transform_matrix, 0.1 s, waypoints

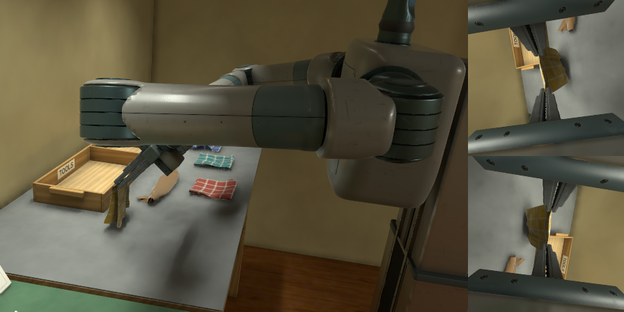R 623 -184 149, 65 10 -75, 75 0 66, 3. L 621 -77 147, 66 -9 -75, -75 -1 -66, 3. Base. Camera 253 895 604, 9 -94 -34, -99 -13 10
right matrix: -0.071 0.754 0.653 0.623 0.995 0.004 0.104 -0.184 0.076 0.657 -0.750 0.149; gripper: 0.003
left matrix: -0.055 -0.753 0.655 0.621 -0.996 -0.005 -0.089 -0.077 0.071 -0.658 -0.750 0.147; gripper: 0.003
base: 0.000 0.000 0.000

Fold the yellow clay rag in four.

right matrix: -0.073 0.743 0.665 0.631 0.994 0.002 0.106 -0.185 0.077 0.669 -0.739 0.151; gripper: 0.000
left matrix: -0.056 -0.747 0.663 0.630 -0.996 -0.006 -0.091 -0.078 0.071 -0.665 -0.743 0.149; gripper: 0.000
base: 0.000 -0.001 0.000
